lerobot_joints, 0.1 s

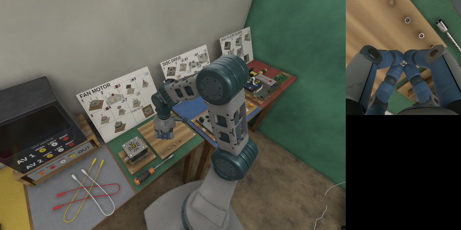R joints 55 -81 17 122 0 41 -83, 451 5 891, 0 0 -100, -32 95 0, 6, tips 0 -12 157, 14 0 157, 0 13 157, -13 0 158. Torso joints 593. Base. Camera 13 134 1563, 62 -24 -75, -37 -93 0
{"j1.pos": 54.9, "j2.pos": -80.5, "j3.pos": 17.1, "j4.pos": 121.9, "j5.pos": 0.2, "j6.pos": 40.9, "j7.pos": -83.4, "grip.pos": 4, "thumb_x.pos": 0.0, "thumb_y.pos": -12.4, "thumb_z.pos": 157.2, "index_x.pos": 13.7, "index_y.pos": 0.0, "index_z.pos": 157.5, "middle_x.pos": 0.0, "middle_y.pos": 12.8, "middle_z.pos": 157.5, "ring_x.pos": -12.9, "ring_y.pos": 0.0, "ring_z.pos": 157.6, "t1.pos": 592.8, "forward.pos": 0.0, "left.pos": 0.0, "turn_left.pos": 0.0}

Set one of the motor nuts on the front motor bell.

{"j1.pos": 48.8, "j2.pos": -80.2, "j3.pos": 15.3, "j4.pos": 117.1, "j5.pos": 0.1, "j6.pos": 47.5, "j7.pos": -77.3, "grip.pos": 0, "thumb_x.pos": 0.0, "thumb_y.pos": -9.3, "thumb_z.pos": 155.8, "index_x.pos": 7.3, "index_y.pos": 0.0, "index_z.pos": 154.4, "middle_x.pos": 0.0, "middle_y.pos": 6.3, "middle_z.pos": 154.5, "ring_x.pos": -6.5, "ring_y.pos": 0.0, "ring_z.pos": 154.5, "t1.pos": 592.8, "forward.pos": 0.0, "left.pos": 0.0, "turn_left.pos": 0.0}
